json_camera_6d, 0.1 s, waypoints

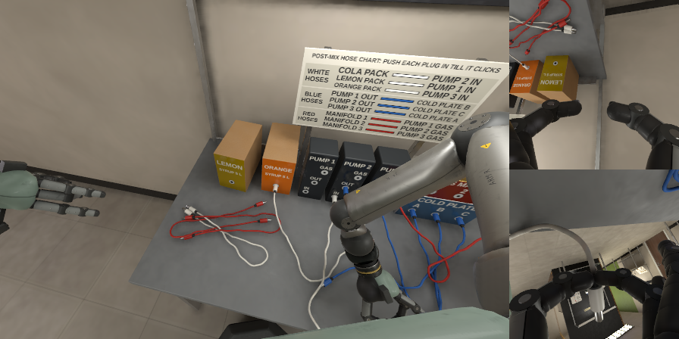R 346 393 522, 38 93 0, 92 -38 -4, 0, tips 0 -10 129, 23 78 145, 0 7 131, -23 77 145. L -439 43 508, 32 6 95, -88 -35 32, 26, tips 0 23 129, 23 -102 129, 0 -21 130, -23 -103 129. Base. Camera 738, 0 -67 -74
{"right": {"position": [0.346, 0.393, 0.522], "rotation": [0.041, -0.016, 0.999, 0.924, -0.379, -0.044], "gripper": 0.000, "thumb": [0.000, -0.010, 0.129], "index": [0.023, 0.078, 0.145], "middle": [0.000, 0.007, 0.131], "ring": [-0.023, 0.077, 0.145]}, "left": {"position": [-0.439, 0.043, 0.508], "rotation": [-0.347, 0.936, 0.056, -0.883, -0.346, 0.317], "gripper": 0.026, "thumb": [0.000, 0.023, 0.129], "index": [0.023, -0.102, 0.129], "middle": [0.000, -0.021, 0.130], "ring": [-0.023, -0.103, 0.129]}, "base": [0.000, 0.000, 0.000]}

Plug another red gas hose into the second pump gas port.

{"right": {"position": [0.366, 0.406, 0.538], "rotation": [-0.071, -0.089, 0.993, 0.908, -0.419, 0.027], "gripper": 0.000, "thumb": [0.000, 0.010, 0.113], "index": [0.023, 0.078, 0.145], "middle": [0.000, -0.023, 0.103], "ring": [-0.023, 0.077, 0.145]}, "left": {"position": [-0.439, 0.043, 0.507], "rotation": [-0.343, 0.937, 0.056, -0.884, -0.343, 0.317], "gripper": 0.026, "thumb": [0.000, 0.023, 0.129], "index": [0.023, -0.102, 0.130], "middle": [0.000, -0.021, 0.130], "ring": [-0.023, -0.102, 0.129]}, "base": [0.000, 0.000, 0.000]}
